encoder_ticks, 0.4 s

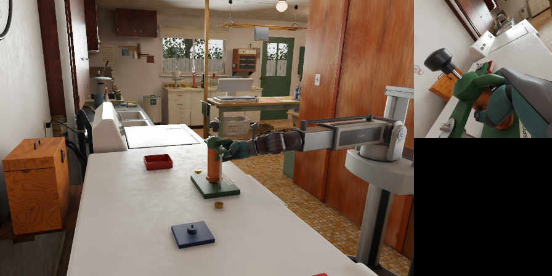R joints -16 89 133 -64 -45 156, 825 105 1071, 93 21 -29, 19 -98 -11, 47, tips 9 17 122, 22 77 123, 3 80 123, -13 83 120, -28 77 107. Torso joints 618. Base. Camera 1054 1158 1414, -18 -95 -25, -98 18 2
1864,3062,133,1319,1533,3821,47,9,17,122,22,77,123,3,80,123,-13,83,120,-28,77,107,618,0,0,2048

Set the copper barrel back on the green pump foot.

1865,3054,134,1313,1536,3829,32,21,68,95,21,47,116,4,61,118,-12,73,119,-28,74,108,618,0,0,2048
